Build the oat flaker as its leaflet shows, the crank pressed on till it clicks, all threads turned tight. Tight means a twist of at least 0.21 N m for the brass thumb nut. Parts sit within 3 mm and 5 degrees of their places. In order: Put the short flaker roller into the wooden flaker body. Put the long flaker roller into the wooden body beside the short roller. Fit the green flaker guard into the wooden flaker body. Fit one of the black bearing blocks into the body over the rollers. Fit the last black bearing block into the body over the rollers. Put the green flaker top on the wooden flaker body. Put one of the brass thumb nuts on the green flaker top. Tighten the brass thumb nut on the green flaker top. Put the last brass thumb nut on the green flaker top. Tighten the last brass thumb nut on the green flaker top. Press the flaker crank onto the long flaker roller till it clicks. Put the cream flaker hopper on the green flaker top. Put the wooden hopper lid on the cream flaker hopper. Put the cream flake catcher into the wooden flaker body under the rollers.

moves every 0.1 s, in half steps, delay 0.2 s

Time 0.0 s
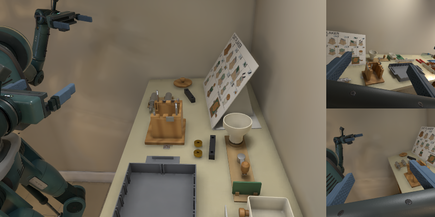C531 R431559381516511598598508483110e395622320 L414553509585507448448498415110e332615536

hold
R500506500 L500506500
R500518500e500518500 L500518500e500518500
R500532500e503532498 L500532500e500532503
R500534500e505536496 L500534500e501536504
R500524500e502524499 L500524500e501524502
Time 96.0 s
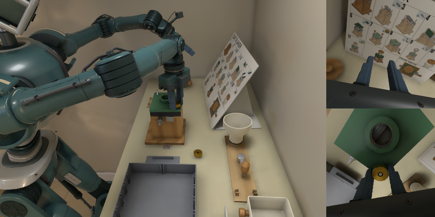C531 R503617443500600496573503568029e473552375 L524595515570571511516500401029e426569554

R500500507500608497500
R502500509502610496500
R502500509502608496500
R502500509502608496500
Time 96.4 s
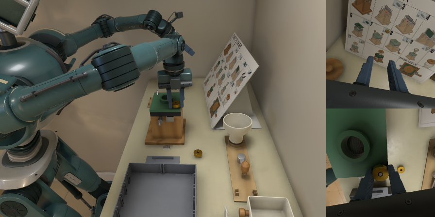C531 R502617442499600496599500485029e472548377 L524595515570571511516500401029e426569554

R503500508502606496500
R502500506502606496500e492476509
R502500506502608496500
R502500506500610497500
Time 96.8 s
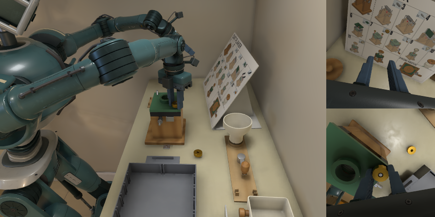C531 R502617443499600496567498426029e471546378 L524595515570571511516500401029e426569554

R502500506500608497500
R502500506499608496500
R500500507499608496500
R500500507500608497500
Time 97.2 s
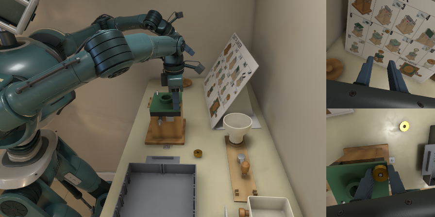C531 R502618443499600497485497401028e469541380 L524595515570571511516500401029e426569554

R500500507502608499500e485476521
R500500507502606499500
R500500507500608497500
R500500507500608497500
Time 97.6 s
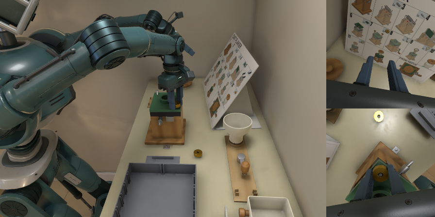C531 R502618442500600497419498442028e466536383 L524595515570571511516500401029e426569554

R500500507502584499500
R500500507502544499500
hold
hold
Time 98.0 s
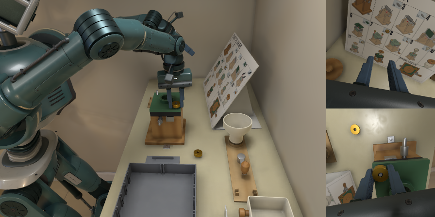C531 R503618442499600496400500504028e464533386 L524595515570571511516500401029e426569554

R500500507502498499511
hold
hold
R500500500
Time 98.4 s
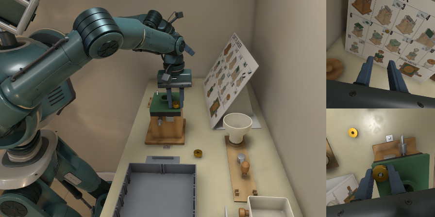C531 R503617443499600497400500506034e464533387 L524595515570571511516500401029e426569554

R499500498500492500500
R500500500500456500500
R500500500500416500500
R502500499500396500500
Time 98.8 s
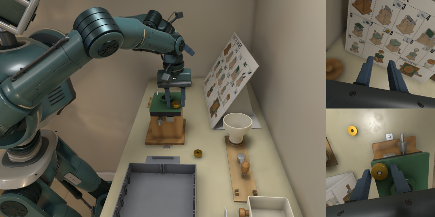C531 R502618443500600497400500500039e465534386 L524595515570571511516500401029e426569554

R502500499500392500500
R500500500500392503500
R500500500500392503500
R502500499500392500500
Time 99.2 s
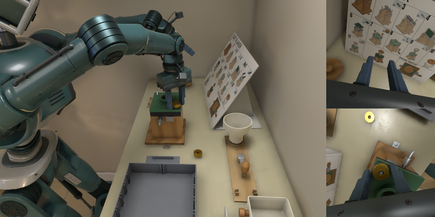C531 R503618443500600497420498440039e467537383 L524595515570571511516500401029e426569554

R500500497500394500500
R500500500498392501500e507514492
R500500500498392501500
R500500500500392503500
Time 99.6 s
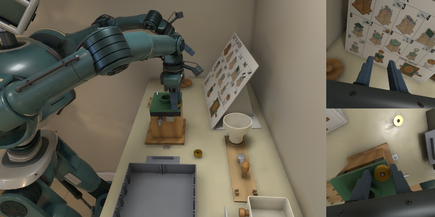C531 R503618443500600497487497401039e470542380 L524595515570571511516500401029e426569554

R499500498500392503500
R500500500501392502500
R500502500500392500500
R502500499500392500500
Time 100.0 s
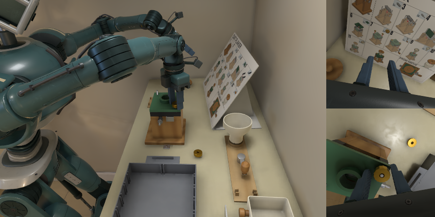C531 R503617443500600496561497421039e471546378 L524595515570571511516500401029e426569554

R500500500500392503500e503512498
R500500500500394503500
R500500500498392501500
R500500500500390500500
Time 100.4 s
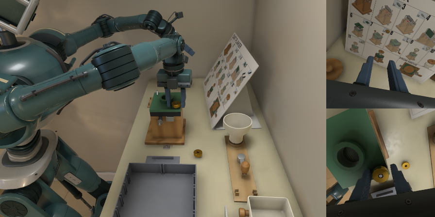C531 R503617443500600497600500498039e473550376 L524595515570571511516500401029e426569554

R500500500501392502500
R500502500500392503500
R502500499498392501500e502508499
R500500500498392501500
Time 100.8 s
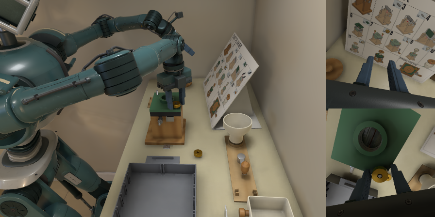C531 R502617443500600497578502563039e473553375 L524595516570571511516500401029e426569554

R499500498500392503500
R500500500500392503500
R502500499501392502500
R500500500501392502500
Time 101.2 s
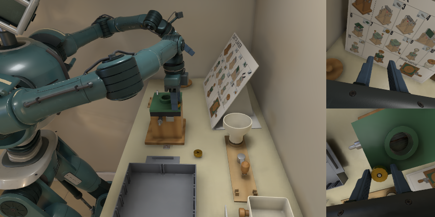C531 R502618443500600496510504599039e474555375 L524595516570571511516500401029e426569554

R500500500500400500500e502506499
R500500500500434500500
hold
hold
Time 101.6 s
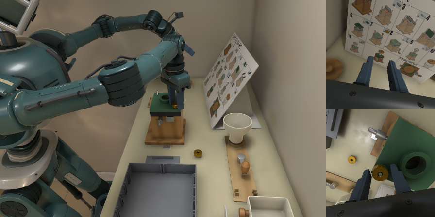C531 R503617443500600497433502574039e474557374 L524595515570571511516500401029e426569554

hold
R500500500500500500461
hold
hold
hold
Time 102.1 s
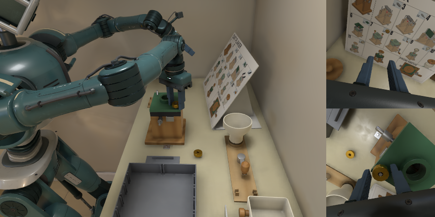C531 R503617443500600497430502571035e475558374 L524595515570571511516500401029e426569554

hold
hold
R500500500500524500500
R500500500499566498500
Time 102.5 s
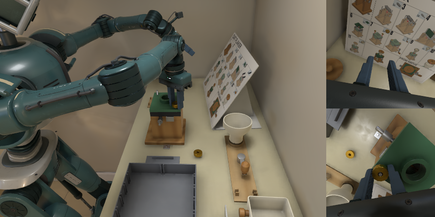C531 R503617443500600497430502571029e475558374 L524595516570571511516500401029e426569554

R500500500499596498500
R500500503499606498500e496484505
R500500503499608498500
R500500503499608498500
